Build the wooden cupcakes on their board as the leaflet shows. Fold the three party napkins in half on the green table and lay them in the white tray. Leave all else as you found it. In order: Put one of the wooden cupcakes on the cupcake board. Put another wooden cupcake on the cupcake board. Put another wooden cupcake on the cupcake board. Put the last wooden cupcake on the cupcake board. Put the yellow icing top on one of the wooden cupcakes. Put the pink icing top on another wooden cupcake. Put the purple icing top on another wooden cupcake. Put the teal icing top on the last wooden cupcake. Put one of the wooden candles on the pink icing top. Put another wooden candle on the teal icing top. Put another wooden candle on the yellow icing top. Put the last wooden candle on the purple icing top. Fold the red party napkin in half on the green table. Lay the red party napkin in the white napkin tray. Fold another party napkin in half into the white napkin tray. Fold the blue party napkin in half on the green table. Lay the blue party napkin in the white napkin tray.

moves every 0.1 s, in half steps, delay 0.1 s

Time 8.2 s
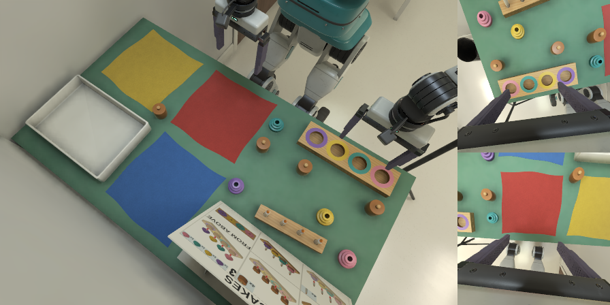C568 R512669389500600500423500564128e472613452 L596678321500600500423500564128e659590356

hold
B505500500
B517500500
B533500500
B546500500
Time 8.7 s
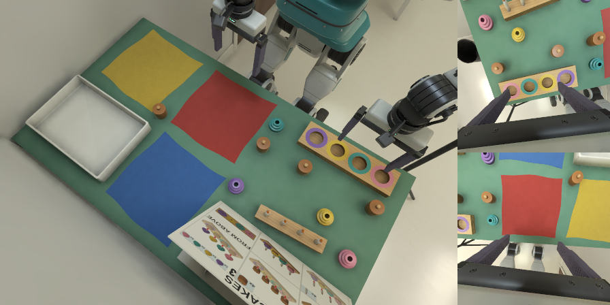C568 R510668387500600500423500564128e470613449 L594677320500600500423500564128e657590354

B553500500
B552500500
B545500500
B533500500
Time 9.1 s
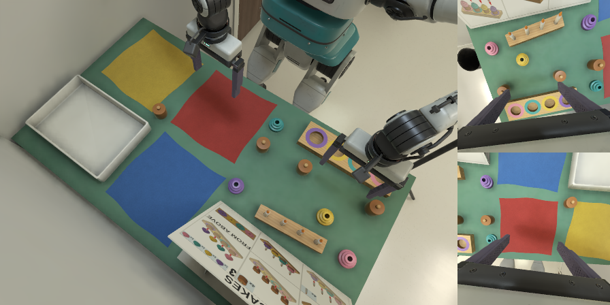C568 R494669368500600500423500564128e456613433 L579678300500600500423500564128e644590338

B517500500
hold
hold
hold
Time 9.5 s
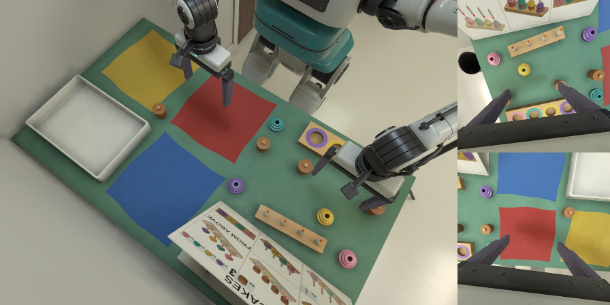C568 R490669363500600500423500564128e450613425 L574678295500600500423500564128e637590330

hold
hold
hold
L504500499500498500460
L509500498500494500460
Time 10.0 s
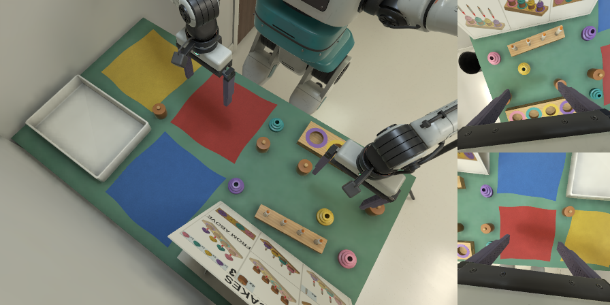C568 R490669363500600500423500564128e451613426 L575678296500600500423500564128e638590331

L516502495500486500460
L525502493500480500500
L534504491500476500460
L540504489500472500463
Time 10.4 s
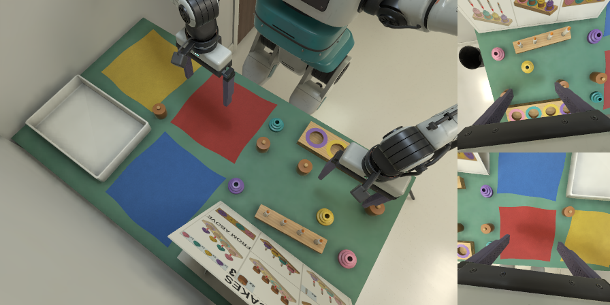C568 R490669363500600500423500564128e451613426 L578678295500600500417500556101e641591332

L544504488500468500500
L544506488500466500500
L544508488500466500500
L543508487499466498500
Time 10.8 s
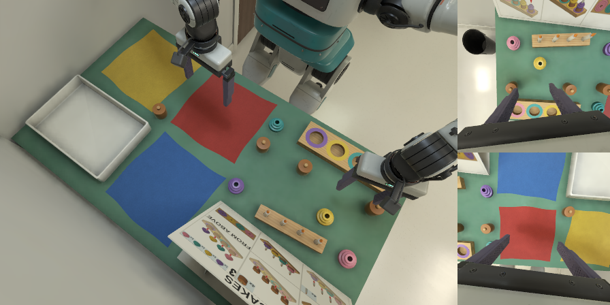C568 R490669363500600500423500564128e451613426 L587679292499600500406499535072e648595334

L543510487500466497500
L544512488500466497500
L543516490500466500500
L540520489500468500500
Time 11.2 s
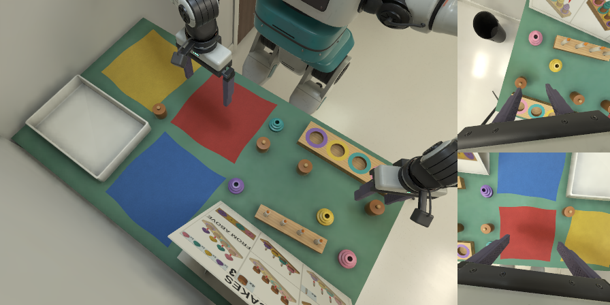C568 R490669363500600500423500564128e451613426 L597681290500600500400500510064e654599337

L537524489500468500500
L531528491499470498500
L522528496499482498500
L513524497500494500500
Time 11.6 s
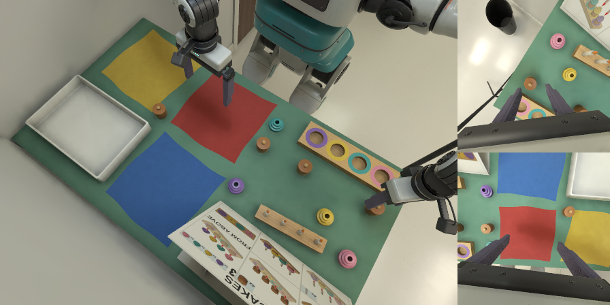C568 R490669363500600500423500564128e451613426 L605687287500600500401500485064e658605338

L506518498500498500500
L503512498
hold
hold
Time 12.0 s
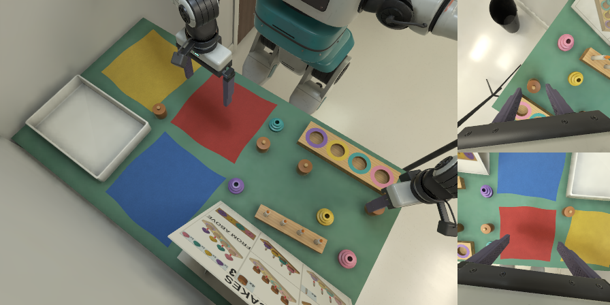C568 R490669363500600500423500564128e451613426 L607691287500600500402500482064e659607339

hold
L498504501
L498512501
L500522500
L500530500
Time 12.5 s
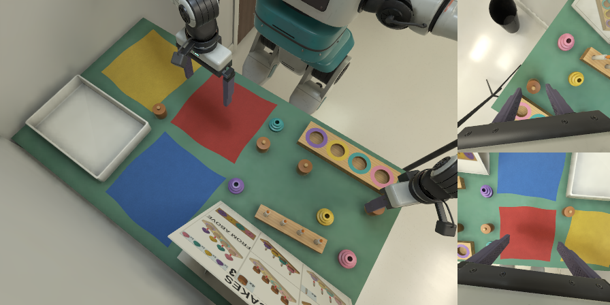C568 R490669363500600500423500564128e451613426 L607692287500600500402500482064e659608338

L500534500
L500532500
L500524500
L498516501
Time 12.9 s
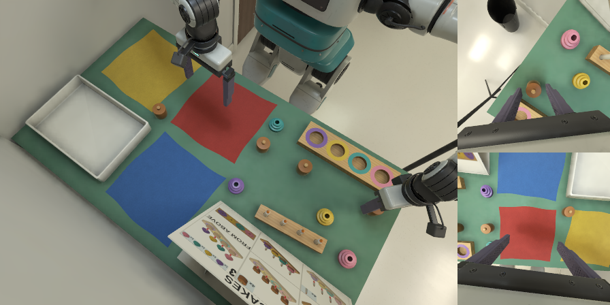C568 R490669363500600500423500564128e451613426 L607699287500600500402500482064e658610337

hold
hold
hold
L500500500502500499492
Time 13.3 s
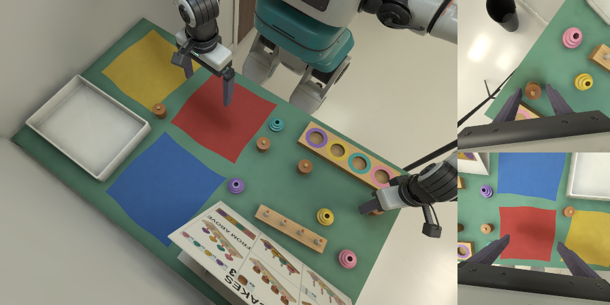C568 R490669363500600500423500564128e451613426 L606701287500600500402500482064e658610337

hold
hold
hold
L502500499500500500492
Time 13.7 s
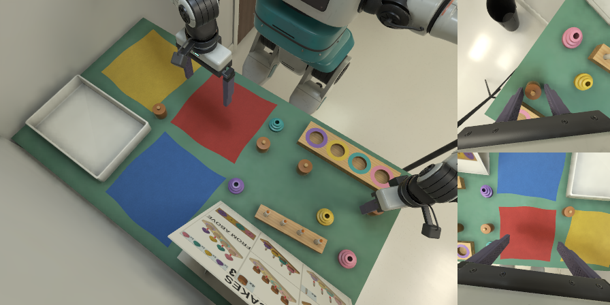C568 R490669363500600500423500564128e451613426 L606701287500600500402501482056e657609336

hold
L500500500500500500492
hold
L500500500500500500492
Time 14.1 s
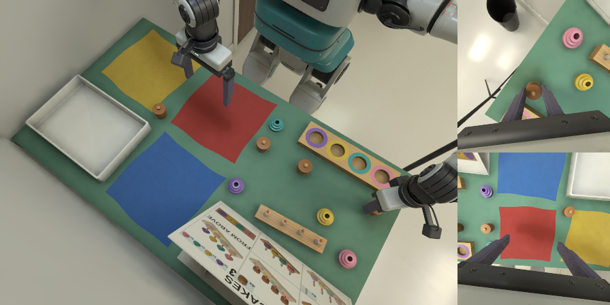C568 R490669363500600500423500564128e451613426 L607701287500600500402501482041e657609336

hold
L500500500500500500492
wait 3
L501490502
L501478504
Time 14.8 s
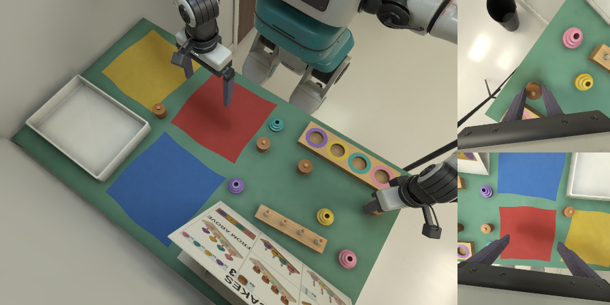C568 R490669363500600500423500564128e451613426 L607701287500600500402501482040e657609336

L503460510e518500516
L509448521e521486524
L516452536500500500500e520454535
L522464551e514428545
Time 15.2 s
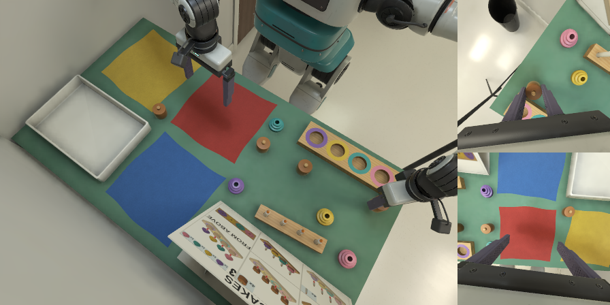C568 R490669363500600500423500564128e451613426 L607693289500600500402500482040e661609340

L527480560
L530494565
L530508561501500502500
L523518553
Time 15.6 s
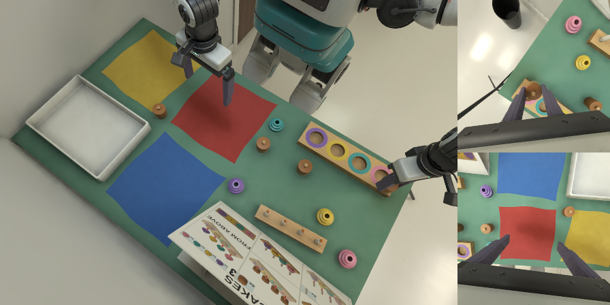C568 R490669363500600500423500564128e451613426 L612688300500600499402500482040e664594350

L514522535
L507522515
L502514503
hold
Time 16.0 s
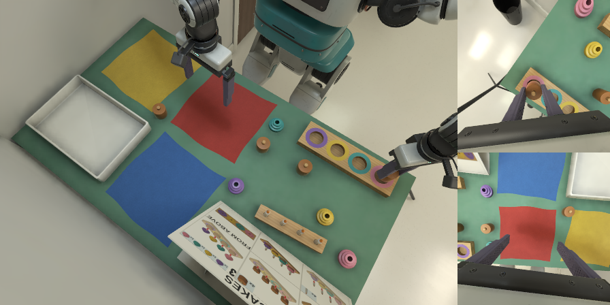C568 R490669363500600500423500564128e451613426 L616693310499600500402499482040e665590355

hold
hold
L498504501
L500508503
L500510503
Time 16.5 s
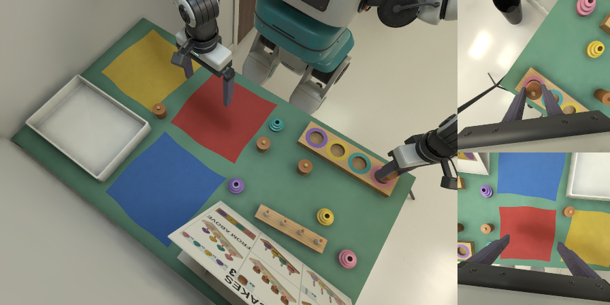C568 R490669363500600500423500564128e451613426 L616693310499600500402499482040e665590355

L500510500499500498500
L500510500
L500508500500500500500
L500508500
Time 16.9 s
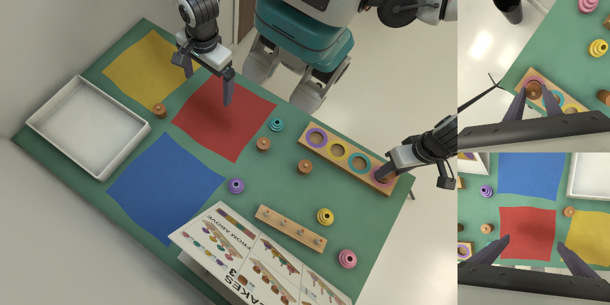C568 R490669363500600500423500564128e451613426 L616696310500600500402500482040e665591354

L500508500
L500510500
L500510500
L500510500
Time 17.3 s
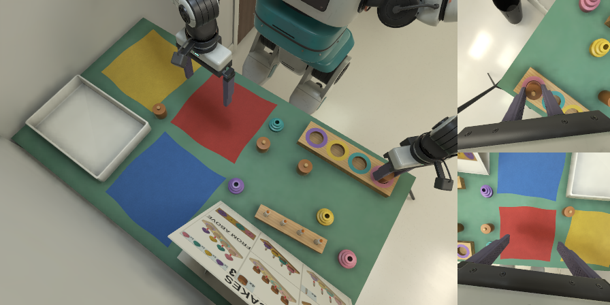C568 R490669363500600500423500564128e451613426 L616698310500600500402500482040e665592353

L500508500
L500500500
hold
hold
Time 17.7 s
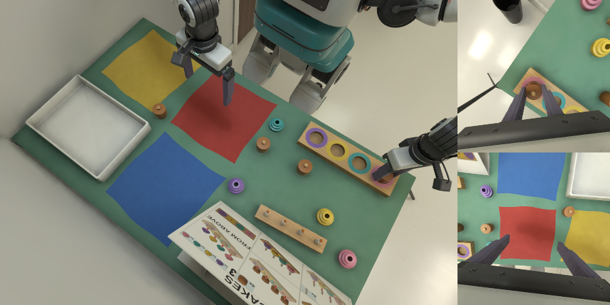C568 R490669363500600500423500564128e451613426 L616698310500600500402500482040e665592353

hold
hold
hold
L501500502500500500522
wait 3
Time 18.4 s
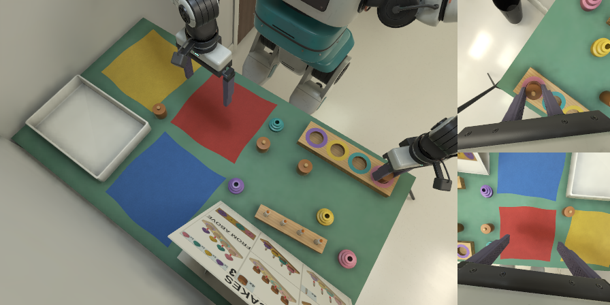C568 R490669363500600500423500564128e451613426 L616698310500600500402500482040e665592353

hold
hold
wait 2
L500494500
L500486500
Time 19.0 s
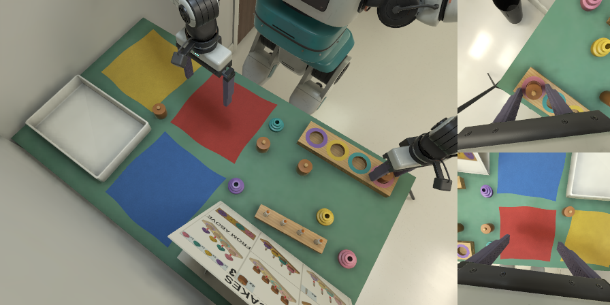C568 R490669363500600500423500564128e451613426 L616698310500600500402500482062e665592353

L500472500
L496460501
L486450501
L471450502
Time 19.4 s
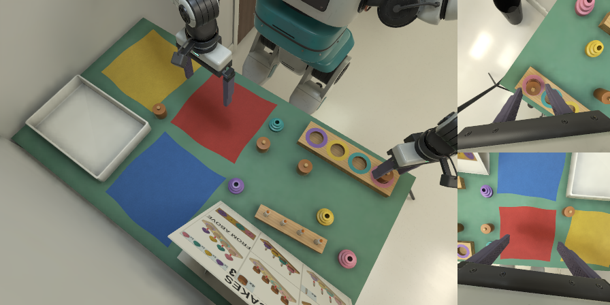C568 R490669363500600500423500564128e451613426 L616693310500600500402500482062e665590355

L444464506
L419480510
L411492509e476538440
L413498509e466534437
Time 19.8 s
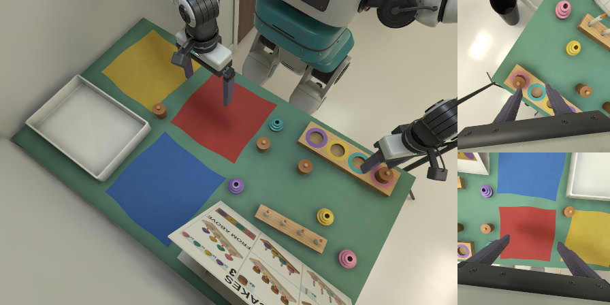C568 R490669363500600500423500564128e451613426 L602684312501600500402500482062e663592351

L418498508e453506446
L419498507e436470456
L415500508e419454462
L408502509
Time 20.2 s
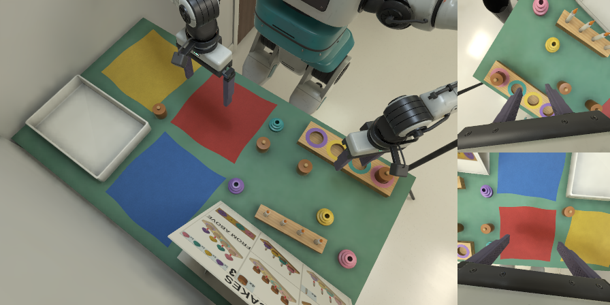C568 R490669363500600500423500564128e451613426 L587684314501600500402501482062e652592339

L405506508
L405514508
L421530509
L451550505
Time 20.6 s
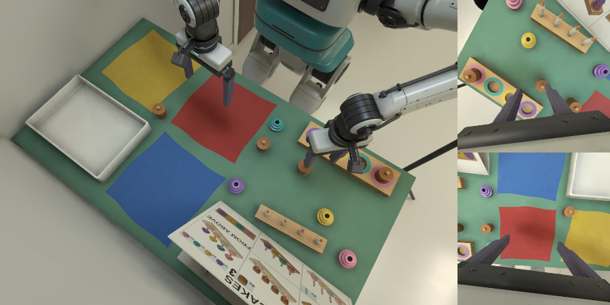C568 R490669363500600500423500564128e451613426 L565687316501600500402501482062e631584331

L480558500
L493552498500500503500
L497540500
L499526498
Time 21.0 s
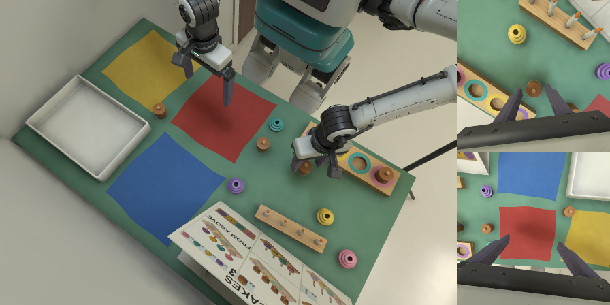C568 R490669363500600500423500564128e451613426 L560697317501600500402501482062e620586327

L499514498
hold
hold
L500498500500500500492
hold
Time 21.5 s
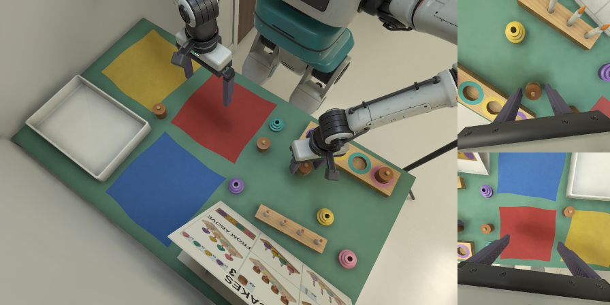C568 R490669363500600500423500564128e451613426 L560701317500600500402500482062e619588326

L500500500
hold
L502500499500500500492
hold
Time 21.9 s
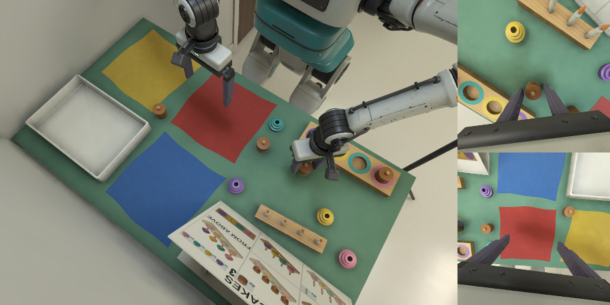C568 R490669363500600500423500564128e451613426 L560701317500600500402500482046e619587326

L500500500500500500492
hold
L500500500500500500492
hold
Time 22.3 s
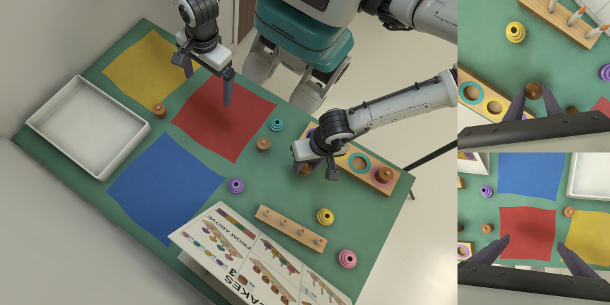C568 R490669363500600500423500564128e451613426 L560701317500600500402500482040e619588326

L500500500500500500492
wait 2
L500492500
L500482500
L503466500
L510454503
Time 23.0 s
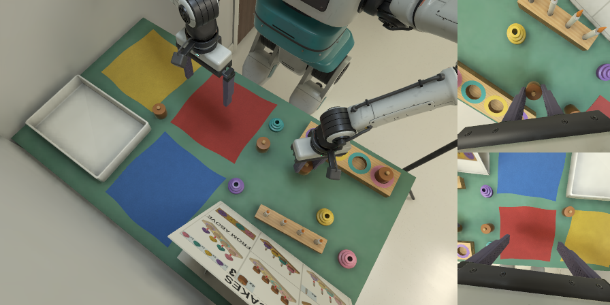C568 R490669363500600500423500564128e451613426 L560698316500600500402500482040e620587326

L531452504
L554458504
L573474506
L583488506
